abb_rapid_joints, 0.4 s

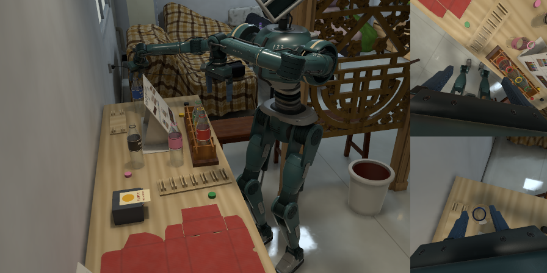R joints 22 75 -13 56 -134 75 62, 353 -802 219, 2 -52 -85, -100 -3 0, 48. L joints 105 19 -86 97 105 -97 79, 413 25 380, 0 0 -100, 0 -100 0, 110. Torso joints 472. Base. Camera 1314 1127 971, -52 -70 -48, -79 62 -4
T_ROB_R: MoveAbsJ [22.3,75.5,-12.7,55.8,-134.2,74.8,61.9], vmax, fine, tool0;
T_ROB_R: g_MoveTo 48.3;
T_ROB_L: MoveAbsJ [105.0,19.5,-85.9,97.2,105.3,-97.1,79.3], vmax, fine, tool0;
T_ROB_L: g_MoveTo 110.0;
Set_torso [471.6];
Set_base [0.0,0.0,0.0];

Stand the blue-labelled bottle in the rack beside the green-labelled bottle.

T_ROB_R: MoveAbsJ [21.7,75.5,-12.6,56.1,-134.0,74.5,62.2], vmax, fine, tool0;
T_ROB_R: g_MoveTo 43.3;
Set_base [0.1,0.1,0.0];
